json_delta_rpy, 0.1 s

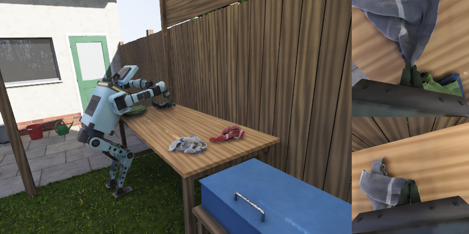R 710 -139 305, 43 -6 -90, -16 -99 -1, 4. L 568 22 307, 4 -7 -100, -81 -59 1, 5. Base. Camera -657 -1980 776, 59 76 -28, 77 -63 -6

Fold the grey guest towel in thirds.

{"right": {"position": {"x": -4.3, "y": -2.0, "z": 7.8}, "rotation": {"roll": 0.0, "pitch": 0.2, "yaw": -2.4}}, "left": {"position": {"x": 0.0, "y": 2.2, "z": 7.8}, "rotation": {"roll": 0.2, "pitch": 0.1, "yaw": -0.6}, "grip": 0.03}}
